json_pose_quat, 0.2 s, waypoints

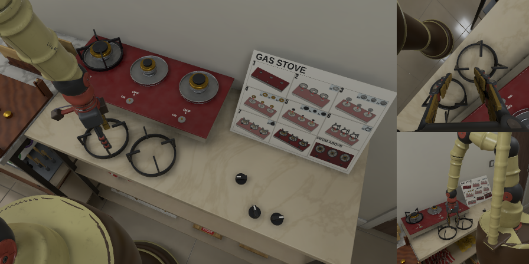R 421 135 971, 0 0 -100, 71 70 0, 61. Base. Camera 111 -328 1790, 46 20 -87, 38 -92 -1
{"arm": {"position": [0.421, 0.135, 0.971], "rotation": [0.001, 0.386, 0.923, 0.002], "gripper": 0.061}, "base": [0.000, 0.000, 0.000]}

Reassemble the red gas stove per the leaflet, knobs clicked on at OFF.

{"arm": {"position": [0.421, 0.135, 0.972], "rotation": [0.000, 0.386, 0.923, 0.001]}}
